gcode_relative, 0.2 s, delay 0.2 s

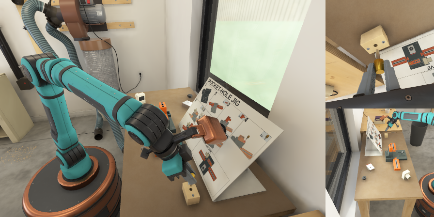R 756 -417 98, 53 -4 -85, 8 100 0, 18. Camera 684 -712 512, -2 86 -50, 100 0 -4

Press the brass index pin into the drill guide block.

G91 G1 X-6.5 Y32.1 Z6.2 A-0.2 B-0.1 C7.3 S0.0
